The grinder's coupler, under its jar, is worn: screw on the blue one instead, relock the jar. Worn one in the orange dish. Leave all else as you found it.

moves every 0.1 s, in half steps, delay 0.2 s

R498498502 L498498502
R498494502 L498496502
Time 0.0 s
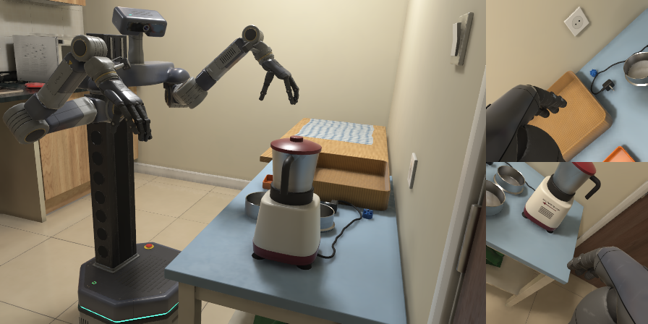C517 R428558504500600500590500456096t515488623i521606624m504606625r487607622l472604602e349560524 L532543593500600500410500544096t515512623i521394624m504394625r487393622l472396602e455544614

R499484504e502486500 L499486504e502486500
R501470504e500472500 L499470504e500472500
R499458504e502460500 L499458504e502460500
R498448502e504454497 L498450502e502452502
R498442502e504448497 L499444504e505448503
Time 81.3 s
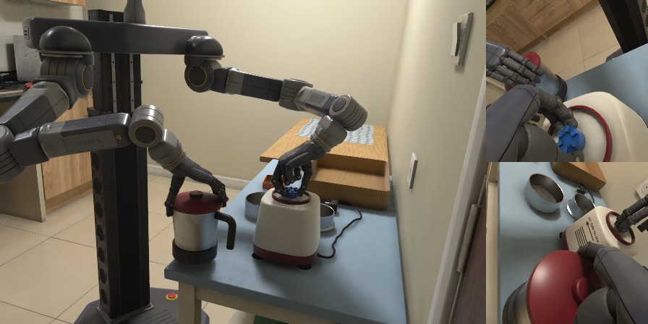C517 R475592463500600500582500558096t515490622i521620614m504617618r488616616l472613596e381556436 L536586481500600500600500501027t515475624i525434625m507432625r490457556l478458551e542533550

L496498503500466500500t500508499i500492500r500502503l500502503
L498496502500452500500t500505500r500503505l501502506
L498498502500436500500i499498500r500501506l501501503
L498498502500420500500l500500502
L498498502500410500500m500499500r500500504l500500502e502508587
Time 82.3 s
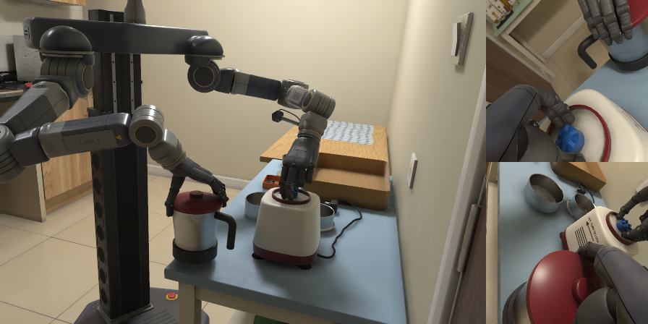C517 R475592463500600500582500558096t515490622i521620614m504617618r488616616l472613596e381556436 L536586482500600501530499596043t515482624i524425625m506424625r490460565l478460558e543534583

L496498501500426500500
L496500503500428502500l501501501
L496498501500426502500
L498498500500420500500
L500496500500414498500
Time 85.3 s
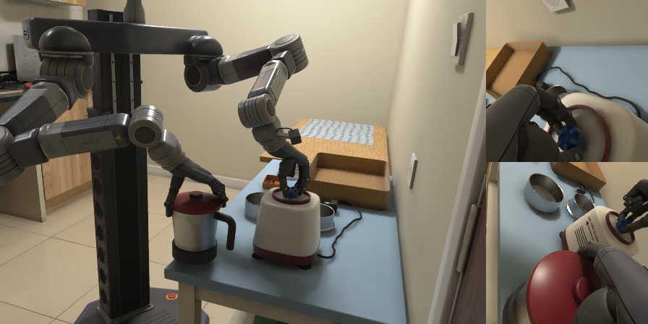C517 R475592463500600500582500558096t515490622i521620614m504617618r488616616l472613596e381557436 L535585481500600501410501457022t516471624i524433625m504434624r490460561l479460555e533502536

L501498504500602500500t502467485i498517494m501516493l500500498e531490586
L500498502500604502500t501469487i498516495m501515494r500499498l500499498e540524605
L500498502500604502500t500471488i498515495m501514494r499499498e542552621
L500498502498602502500t500472489i497514496m501513495l500499499e530558621
L500498500498600500500t500474490i497513496r499499499l500499499
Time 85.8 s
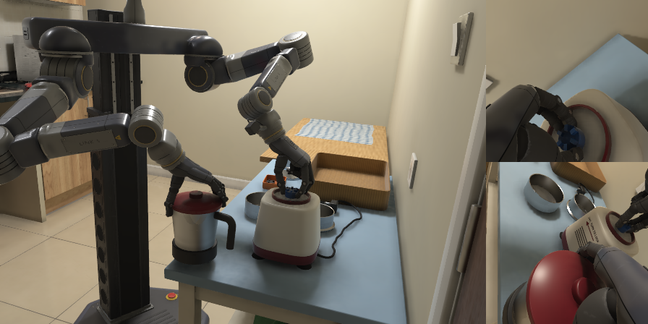C517 R475592463500600500582500558096t515490622i521620614m504617618r488616616l472613596e381557436 L535585481500600501414499551022t516471624i525434625m505434625r490459558l479460552e542504562

L500498500498588500500t501475490i497512496m500512495e502520573
L498498500500572500500r500498499l500499499
L498498500500564502500
L500498500500562502500t501475491m500511496
L500498500500562500500t500479493i499509497m500509497
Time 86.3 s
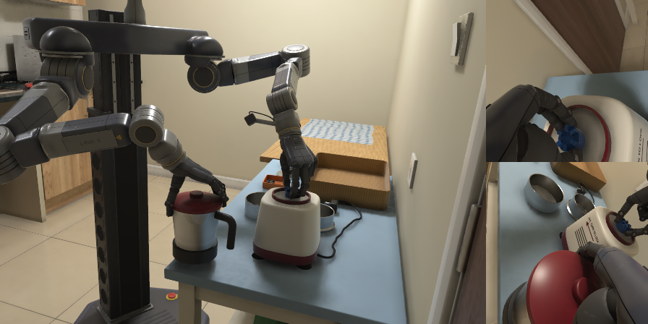C517 R475592463500600500582500558096t515490622i521620614m504617618r488616616l472613596e381557436 L535585481500600501473499596023t515471624i524433625m506434624r490457556l478458551e543509580

L498498500498562500500t501474491i498512497m500511496
L498498500498566500500t502471489i498513496m500512495
L498498500500574500500t502469487i498514496m500513495e505568481
L498498498502582500500i498515495
L498498498502592500500e503542435
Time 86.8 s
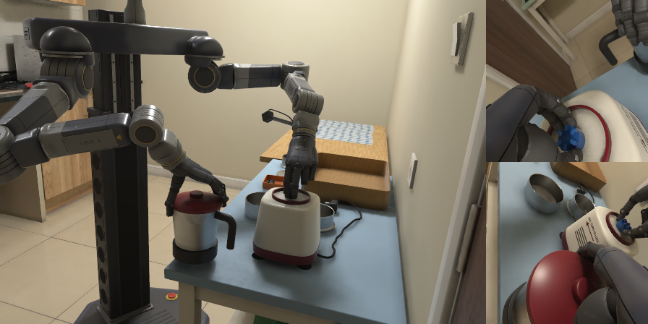C517 R475592463500600500582500558096t515490622i521620614m504617618r488616616l472613596e381557436 L536585481500600500533500594023t515471624i524433625m505434624r490457556l478458551e544525582

L496498499500602500500
L496498499500606500500e496510393
L496498499502604500500t501471488
Rt499539501i497479507m502481503r502490503 L494496501502590498500
L494496501502572498500t501472489i497514496e482490418
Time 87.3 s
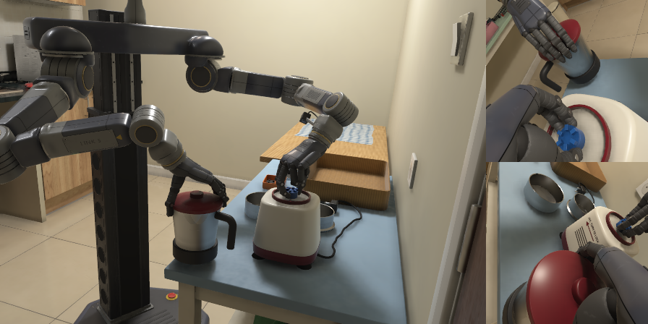C517 R475592463500600500582500558096t515490622i521620614m504617618r488616616l472613596e381557436 L536586481499600499595501531022t516471624i524433625m505434625r490457556l478458551e544531560

L494496501502544500500
L494496501502518500500t501473490m501512496
Rr502489504
Lt501474490i498514496
Lt500479493i498511497m500509497
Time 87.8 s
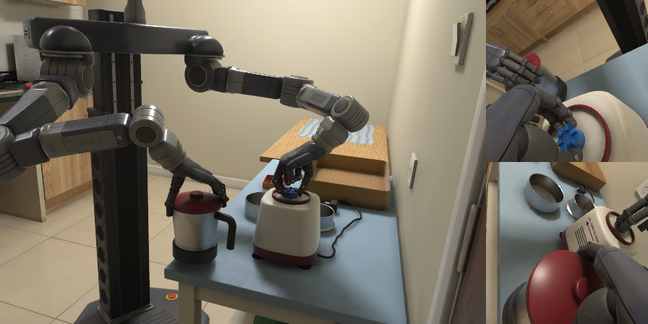C517 R475592463500600500582500558096t515490622i521620614m504617618r487615616l472613596e381556436 L536586481499600499600501497023t516471624i524433625m506434625r490457556l478458551e542530549

Rt498539501r502491503 L494496501502498498500t500491498i499504499m500504499
L494498501502496498500t500501500i500499500m500499500
L496498501502492498500t500501500i500498500m500498500
L496498503502488500500t500502500i500496500m500496500
L496498503500480500500t500502499i500496500m500495500
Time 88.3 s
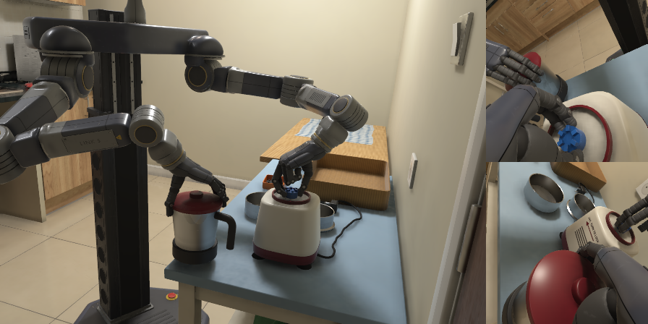C517 R475592463500600500582500558096t515490622i521620614m504617618r487616617l472613596e381556436 L536585481500600500600500500027t516474624i524432625m506433625r490457556l478458551e542530550

L498498502500472500500t500508499i500493500m500493500r500501504l500501501e507498527
L499498504500458500500t499508500i500496500l501502505
L499498504500444500500r500503504l500502504
L499498504500428500500t500501500r500501505l501502506e510508569
Rt497539501i498479507 L498500502500416500500t500499500r500501505
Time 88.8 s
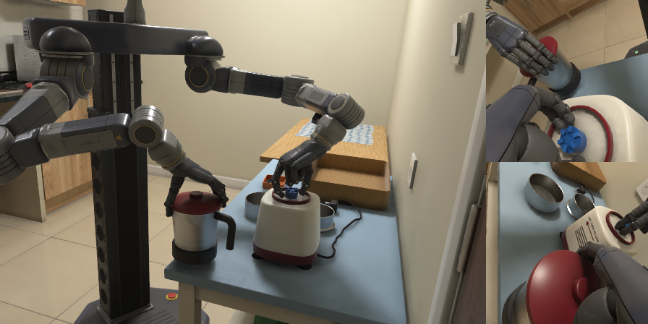C517 R475592463500600500582500558096t515490622i521620614m504617618r487616617l472613596e381557436 L536585481500600500594500533043t515483624i524425625m506425625r490459560l478460554e544531560

L498498502500406500500r500500504l501500504e502486587
L498498502500400498500l500500502
Re502500500 L498498502500410498500r500500501e497440555
L496498501498424500500r500500501e496426527
L498498500498430500500
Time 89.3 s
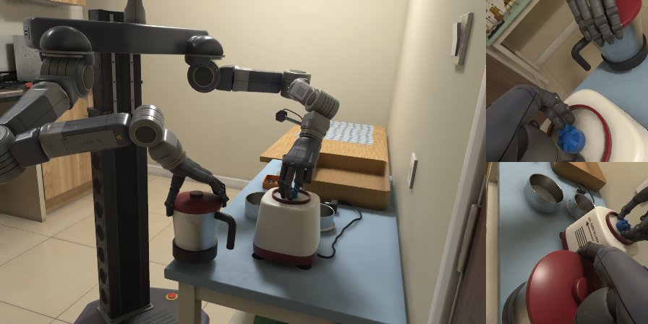C517 R475592463500600500582500558096t515490622i522620614m504617618r487616617l472613596e381557436 L536585481501600501538499593042t515482624i524425625m506425625r490460565l479461559e544524581

L498498500498434500500e493430493
L498498500500438500500e496460488
L496498501500440502500e502504488
L498498500500438500500e506528487
Re501494496 L500498500500430500500
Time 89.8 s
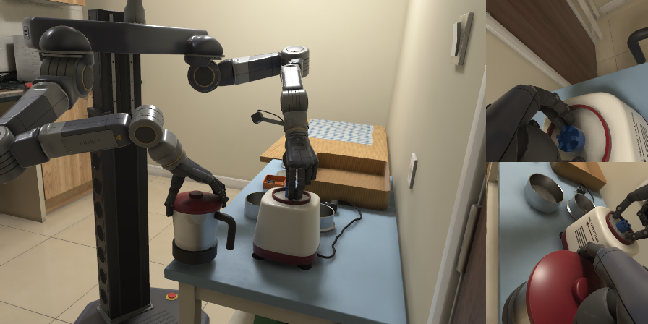C517 R475592463500600500582500558096t515490622i522620614m504617618r487616617l472613596e381557436 L535586481500600501479499598042t515482624i524425625m506425625r490460566l478461559e543511581

L500498500498422500500
L500496498498414498500
L498498500500404498500
L498498500502394500500e494518391
L498500500502392500500
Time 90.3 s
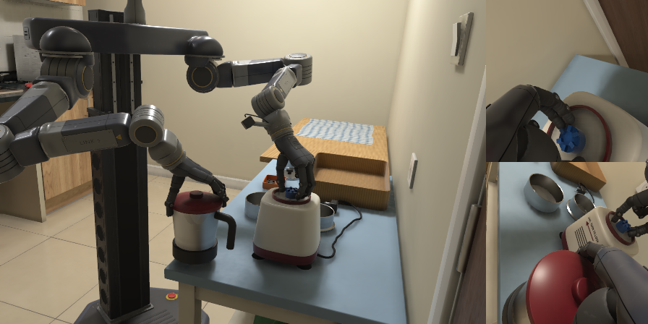C517 R475592463500600500582500558096t515490622i522620614m504617618r487616617l472613596e381556435 L536585481500600500417500556042t515482624i524425625m506425625r490460566l478461559e545516567

Rt496539501r503490503 L498500500500392500500e476522391
L498500502502390500500e469508398
L497498505502390500500e462476405
L497498505502392500500e455450414
L498498502500398500500e456454428
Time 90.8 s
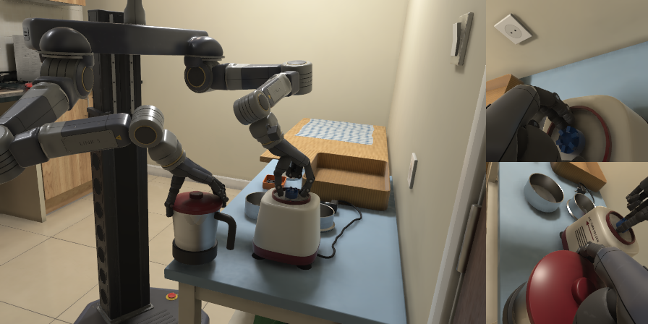C517 R475592463500600500582500558096t515490622i522620614m505617618r488616616l472613596e381556435 L536586481500600500409500459042t515482624i524425625m506425625r490460566l478461559e539517541

L498498500500412500500e461466446
L498498500500436500500e469476463
L500496502500468500500
Rm501481503r503489504
hold
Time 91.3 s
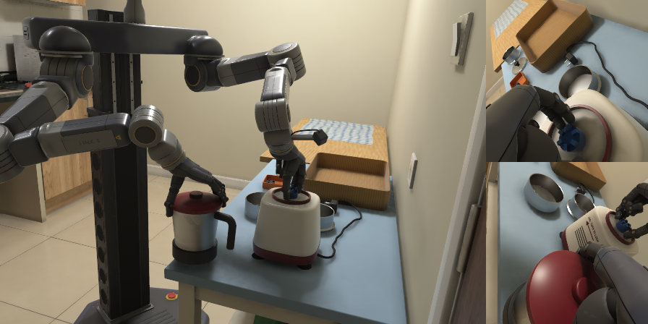C517 R475592463500600500582500558096t514490622i522620614m505617618r488616616l472613596e381556436 L535585481501600500455501411042t515482624i524425625m506425625r490460566l478461559e530509528

hold
Rr502490503 L498500502
hold
hold
Rt498539501r503489504
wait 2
Rr502490503 L499498504500504500500t500494500i500506500m500506500
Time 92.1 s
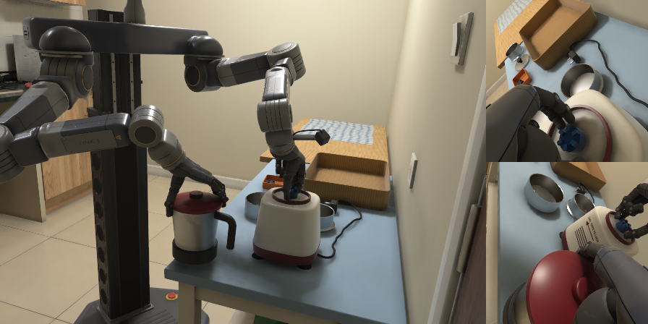C517 R475592463500600500582500558096t515490622i522620614m505617618r488616616l472613596e381556436 L535585481500600500455500411042t515482624i524425625m506425625r490460566l478461559e530509528

L499498504500508500500t500489500i500511500m500511500
L498498502498510500500t500498500i500502500m500502500
Rr503489504 L498498502498514500500t501487497i499505499m500506498r500500499l500500499
L500498502500526500500t503470490i498512496m499512495r500500497l501500498
L500498502500538500500t506454477i497524492m499523490l501500497e501484508
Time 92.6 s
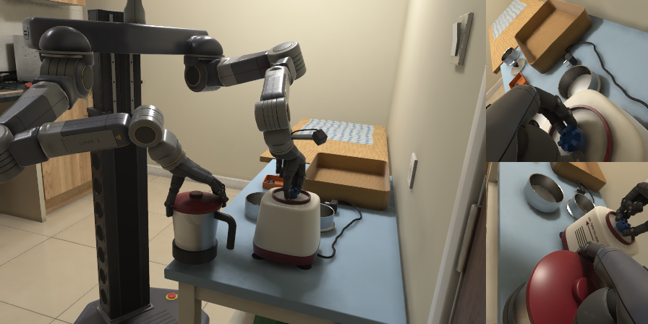C517 R475592463500600500582500558096t515490622i522620614m505617618r488616616l472613596e381556436 L535585481500600500448500415028t515475624i524432625m506431625r490460566l478461559e531508529

Rr502490503 L501498504500556500500t506454474i497525490m499522489r500500497
L501498504500572500500t506454474i497526490m499522489r500500497l501499497e509468529
L503498504500588500500r500500497
Ri497479507r502489504 L503498504498598500500t506458478i496524491m500520491r500500497l500499498e518464558
L503498504498602500500t505462481i496521492m503516493r500500497l500500498e527480575
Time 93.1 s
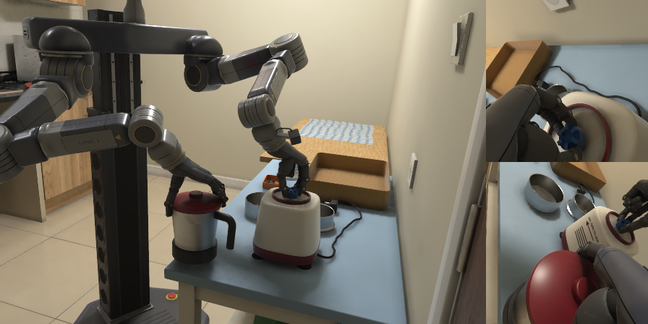C517 R475592463500600500582500558096t515490622i522620614m505617618r488616616l472613596e381556436 L535586481500600501409500458020t515470623i525434625m503437624r490460561l479460555e533501536

L502498502500602500500t504468486i497517495m503512495l500500498e537504589
L500500500500604500500t503472489i498515496m502510496r500499497l500499498e546538608
Rt499539501r503490503 L500498500498602500500t502476491i497512496m500509496e542552619
L500498500498594502500t502480493i497511497m500508497l500499499e529554613
L498498498498586502500t501482494i498510497m500507497r500499499l500499499
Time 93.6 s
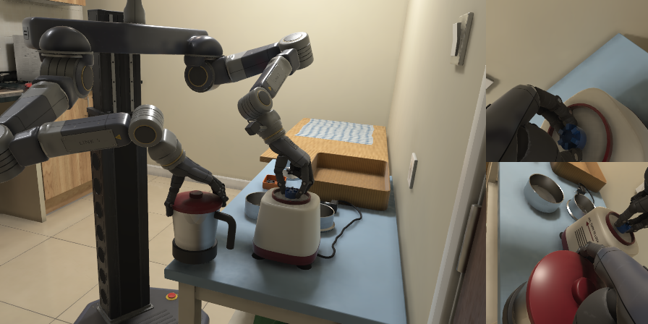C517 R475592463500600500582500558096t515490622i522620614m504617618r488616616l472613596e381556436 L535585482500600501413500550022t515471624i524433625m506435624r490459557l479459552e542504562

L498498498498578500500t502480494i498512497
L496500499498570500500t502477492i498513496m500509497r499498499
L496500501500566500500t503473490i498514496m500510496
L496498501500564500500t503470488i498516495m500511495
L496498501500562500500t504469487i497517494m501513494
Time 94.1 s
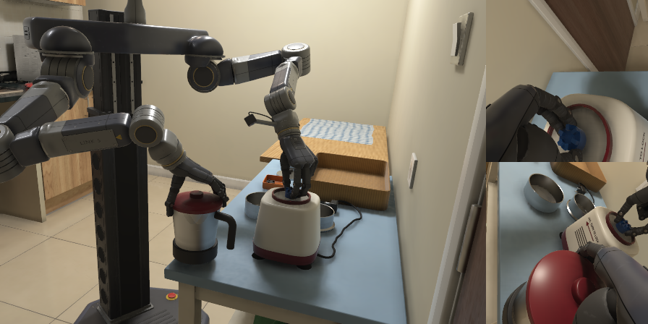C517 R475592463500600500582500558096t515490622i522620614m504617618r488616616l472613596e381556436 L536586482500600501467500594022t515471624i524433625m505435624r490457556l478458551e543508579

L496498501500562500500
L494498501500562500500m500512495
L494498501500570500500t504470488i498516495
L494498501500578500500t504471488
L494498501500586500500t504472489i498515495m500511496e504554451
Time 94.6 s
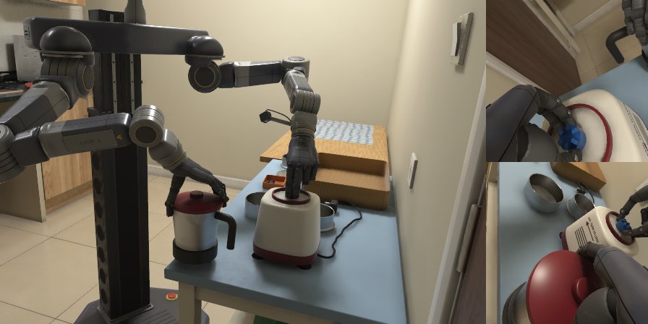C517 R475592463500600500582500558096t515490622i522620614m504617618r488616616l472613596e381556435 L536586481500600500525500597022t515471624i523434625m505435624r490457556l478458551e544522583

L494498501500596500500t503473490
L492498501500602500500e500518405
L492498503500604500500t503474491i498514496m501510496e494504393
L494498503502600498500t504475491e486496393
L494498503502584498500m501509496
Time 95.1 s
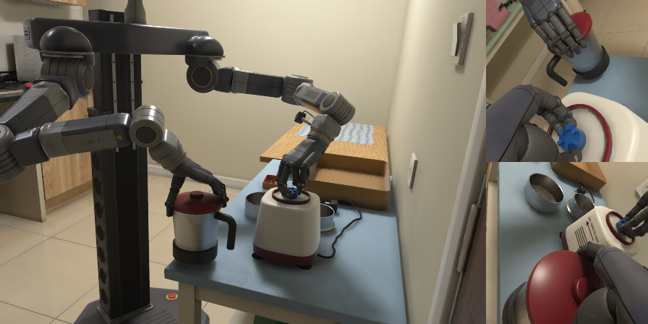C517 R475592463500600500582500558096t515490622i522620614m504617618r488616616l472613596e381556435 L536586481499600499591501542022t514471624i524434625m505436624r490457556l478458551e544531564

L495498505502562498500t504475491i498513496m500509497
L495498505502532500500t503476491m500508497
Lt503476492i498512496
Lt503477492m500507497
Rt497539501r503489504 Lt503476492
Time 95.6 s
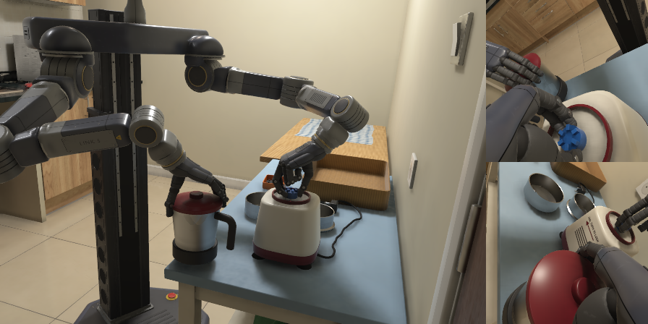C517 R475592463500600500582500558096t515490622i522620614m504617618r488616616l472613596e381556436 L536586481499600499600501497022t515472624i524434625m506436624r490457556l478458551e542531549

Lt502485496i499507498m500505498
L495498505502498498500t500497500i500501500m500501500
Rr503491503 L495498507502494498500t500501500i500499500m500499500e502490502
L497498505502490498500t500502500i500497500m500497500e501494508
L499498504502484498500t501502499i500496500m500496500
L501500504502476498500t501505499i500493500m500493500r500501501l500501501
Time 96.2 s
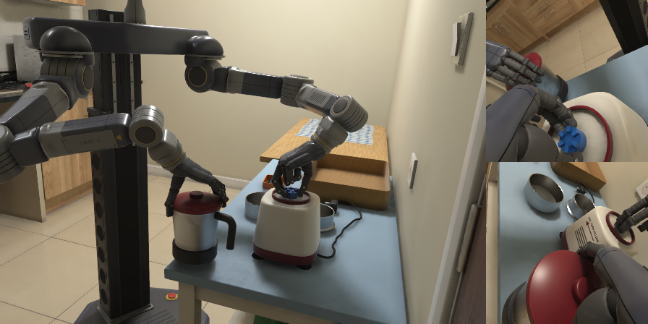C517 R475592463500600500582500558096t515490622i522620614m504617618r488616617l472613596e381556436 L535585481499600500600501501027t513476624i524433625m506435625r490457556l478458551e542530550

L501500504500466498500t502507500i500494501m500492501r500501502l500500503
L498498502500452500500r500502506l500501503e510504547
L498498502500438500500t501502500i500498500r500501504l501502506
L501498504500422498500t500499500m501499500r501502504e509500578
L498498502500410498500i500499500r500502503l500500503
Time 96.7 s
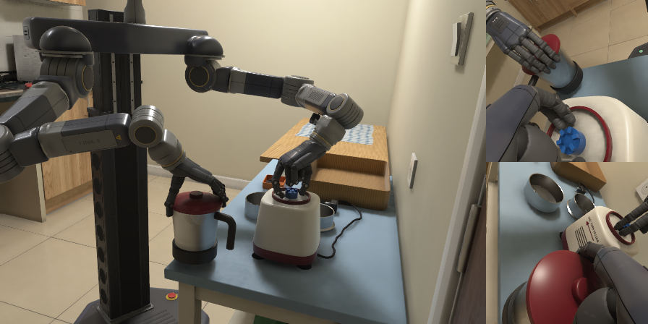C517 R475592463500600500582500558096t515490622i522620614m504617618r488616617l472613596e381556436 L535586481500600500592500538042t515483624i524426626m506426625r490459561l478460555e544531562

L498498502500402500500r500501503l500500502e501478581
L498498502498404500500m500499500e499452567
L498498502498416500500e497438543
L498498500498426500500r500499501l501500501e495428517
L498500500500432500500r500499501
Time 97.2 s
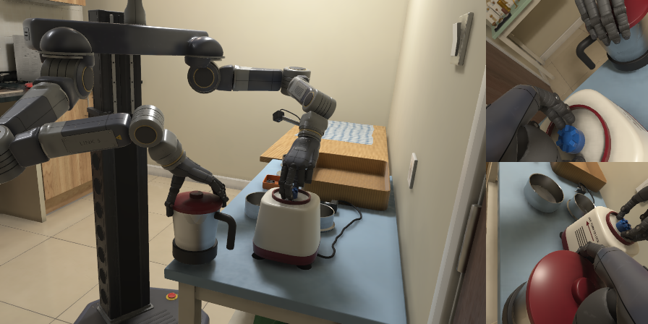C517 R475592463500600500582500558096t515490622i522620614m504617618r488616617l472613596e381556436 L536586482500600501533499595042t515482624i524425626m507425625r490461564l478461559e544522582

L496500503500436500500r500499501e492438489
L496496501500440500500r500500501e498476488
L496498501498442500500r500500501e502512489
L498498500498438500500e506530485
L500500500500428500500
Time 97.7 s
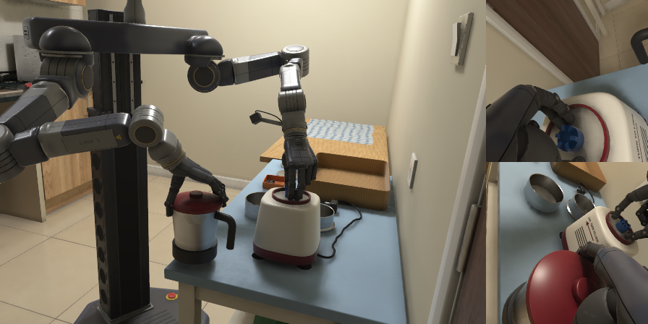C517 R475592463500600500582500558096t515490622i522620614m504617618r488616617l472613596e381556435 L535586482500600500475500597042t515482624i524425626m506424625r490460566l479461560e543511581

L502496500500420500500
L500496500500412500500
L498498500500400498500e500512405
L498500500500394498500
L498500500502392500500e484520389
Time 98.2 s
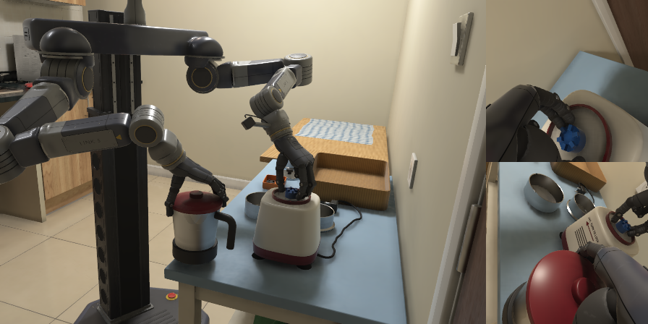C517 R475592463500600500582500558096t515490622i522620614m504617618r488616617l472613596e381556435 L536585481499600500414500551042t515482624i524425626m506424625r490460566l479461560e545516566

L498500500502390500500
L496500503502390500500e467500400
L497502505502392502500e461464411
L498498502502392500500e454448418
L498496502500402500500e454452431
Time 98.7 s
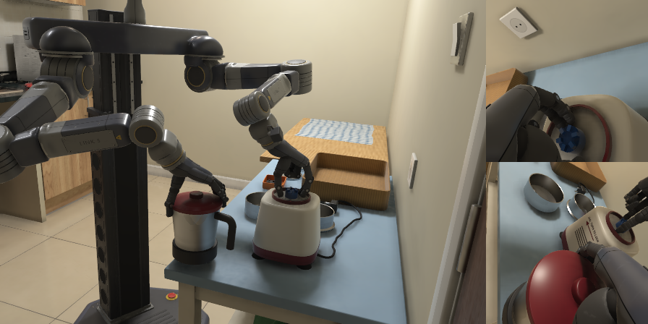C517 R475592463500600500582500558096t515490622i522620614m504617618r488616617l472613596e381556435 L536586481500600500411500454042t515482624i524425626m506424625r490460566l479461560e538516539

L498496500500418500500e461466450
L498496502500446500500e474482468
L498498502500476500500
hold
hold
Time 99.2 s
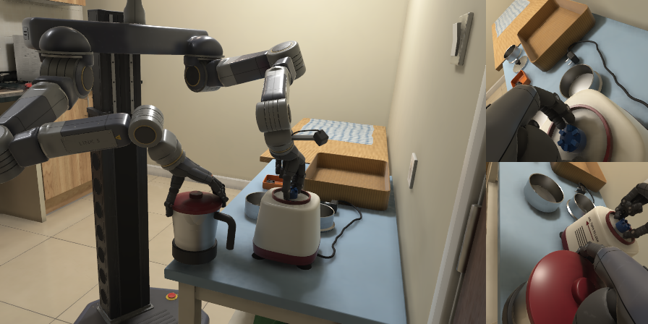C517 R475592463500600500582500558096t515490622i522620614m504617618r488616617l472613596e381556435 L535585481500600500455500411042t515482624i524425626m506424625r490460566l479461560e530508528

Li500501500m500501500
L500498502500506500500t500491500i500510500m500509500
L500498502500508500500t500495500i500503500m500503500
L501498504500510500500t501479495i499511497m499510496r500499498l500500498
L501498504500516500500t500497501i500505500m500505500r500499500l500501500
L500498502500526500500t500504501m500504501r500500501
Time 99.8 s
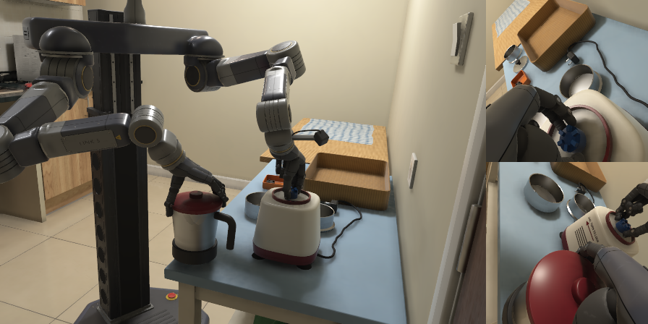C517 R475592463500600500582500558096t515490622i522620614m504617618r488616617l472613596e381556436 L535586481500600500452500412031t515476624i524430626m506430625r490460566l479461560e530508529

L499498504500538500500t500491498i499503499m500502500r500501500
L498498502498556500500t503469488i498511495m500511494r500500497l500499498e505474519
L498498502498572500500t505455477i497520491m499519489l501500497
L501498504500588500500t505456477i497522491m499520490r500500497l501499497e513466542
L501496504500598500500t505456476i497523491m499520490r500500497l501499497
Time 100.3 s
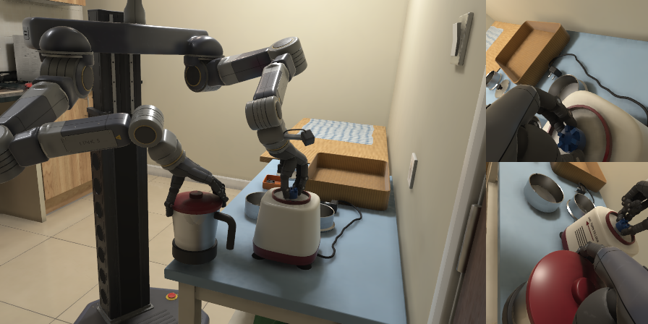C517 R475592463500600500582500558096t515490622i522620614m504617618r488616617l472613596e381556436 L535586481500600500423500436023t516472624i524434624m506434624r490460564l479461558e532503533

L501496506500602500500e531486574
L501496504500602500500t503460479i497521492m500518491r500500497l500500498e542510592
L503498504498602500500t502464483i497518494m500517493r500500497l500500498e544534608
L501498504498602500500t501468486i497517495m500515494l500500498e540550619
L502496502498594500500t501470487i498515495m500513494r500499497l500499498e526544609
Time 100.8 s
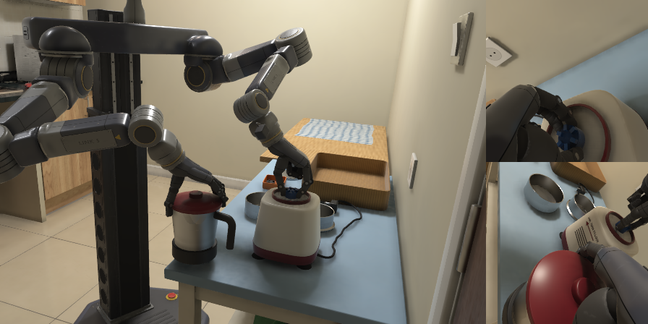C517 R475592463500600500582500558096t515490622i522620614m504617618r488616617l472613596e381556436 L535586481500600501403499523021t517471623i524434624m505434624r490460560l479460554e540501555

L502496502498586500500t500473489i498515495m500513495l500499498e514540595
L500498502498580500500t500475490i498514495m500512495e507538580
L500498502500572500500t500475491i498513496m500511496r499499499l500499499
L500498502500566500500
L500498502498564502500t500474490m500512495r499498499
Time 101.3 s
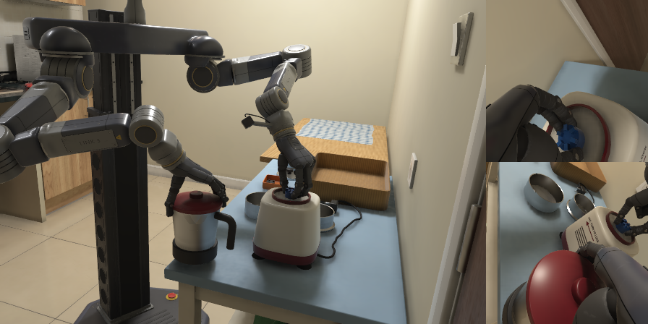C517 R475592463500600500582500558096t515490622i522620614m504617618r488616617l472613596e381556436 L535586482500600501452500588022t516471623i524434625m505434624r490459557l478459551e544510578

L500498500498562502500
L500496500498560500500e505560515
L500496500498560500500t501471488i498514495m500513494
L500496500500568500500
L500496500500578500500
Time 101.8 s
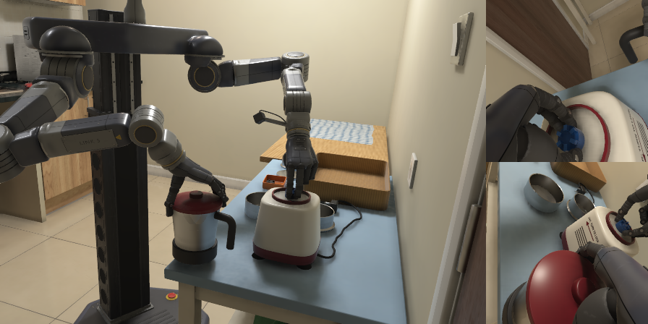C517 R475592463500600500582500558096t515490622i522620614m504617618r488616617l472613596e381556436 L536586482500600500508500600022t515471623i524434625m505434624r490457556l478458551e544521584

L500496500500588500500e503548447
L498496500500596500500t501470487i498515495m500514494
L498496500500602500500e500514401
L498496500500604500500
L496496499500598498500e488492389
